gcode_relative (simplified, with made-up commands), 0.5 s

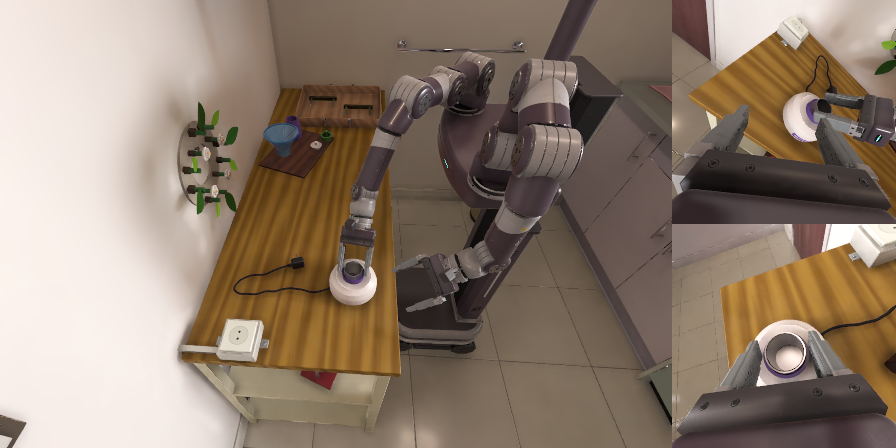R 414 312 94, 12 70 -71, 98 -18 -1, 66. L 281 402 145, 80 6 -59, 32 -88 34, 94. Base. Camera 427 853 897, 4 -66 -75, -100 -5 -1

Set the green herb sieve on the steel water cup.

T1 G91 G1 X-1.6 Y-12.0 Z9.9 A0.0 B0.0 C-0.2 S68.7
